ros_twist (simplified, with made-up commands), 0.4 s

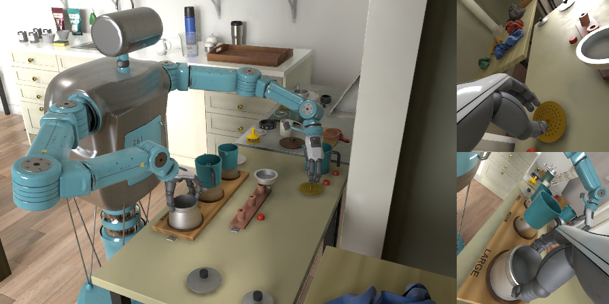R 371 -134 87, 0 0 -100, 26 97 0, 76, tips 15 4 125, 24 96 127, 6 95 125. L 660 217 53, -1 0 -100, -50 86 0, 29, tips 15 -25 124, 23 -69 126, 6 -69 125. Base. Camera 937 -996 740, -39 81 -44, 90 43 -2

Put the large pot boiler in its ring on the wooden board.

right_twist: {linear: {x: 0.000, y: 0.000, z: 0.012}, angular: {x: 0.00, y: 0.00, z: 0.00}}
right_gripper: {position: 0.081}
right_thumb: {thumb_x: -0.001, thumb_y: -0.013, thumb_z: 0.000}
right_index: {index_x: 0.000, index_y: 0.007, index_z: -0.001}
right_middle: {middle_x: 0.000, middle_y: 0.014, middle_z: 0.000}
left_twist: {linear: {x: 0.000, y: 0.000, z: 0.000}, angular: {x: 0.00, y: 0.00, z: 0.00}}
left_gripper: {position: 0.029}
left_thumb: {thumb_x: 0.000, thumb_y: 0.000, thumb_z: 0.000}
left_index: {index_x: 0.000, index_y: 0.000, index_z: 0.000}
left_middle: {middle_x: 0.000, middle_y: 0.000, middle_z: 0.000}
cmd_vel: {linear: {x: 0.000, y: 0.000}, angular: {z: 0.000}}
